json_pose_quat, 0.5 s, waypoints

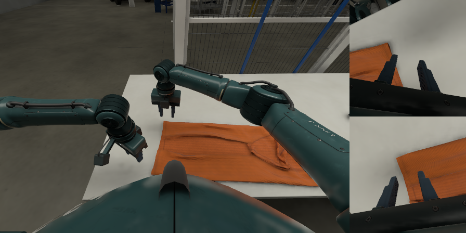R 520 33 894, 0 1 -100, -11 -99 -1, 39. L 319 137 909, 0 0 -100, 56 83 0, 40. Base. Head 0 48. Camera 108 0 1336, 67 0 -74, 0 -100 0
{"right": {"position": [0.520, 0.033, 0.894], "rotation": [0.003, -0.998, 0.055, -0.001], "gripper": 0.039}, "left": {"position": [0.319, 0.137, 0.909], "rotation": [0.000, -0.293, -0.956, -0.001], "gripper": 0.040}, "base": [0.000, 0.000, 0.000], "head": [-0.002, 0.839]}

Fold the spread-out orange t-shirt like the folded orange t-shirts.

{"right": {"position": [0.534, 0.044, 0.860], "rotation": [0.008, -0.999, 0.037, -0.004]}, "left": {"position": [0.305, 0.072, 0.860], "rotation": [0.002, -0.066, -0.998, -0.001]}, "head": [-0.003, 0.839]}
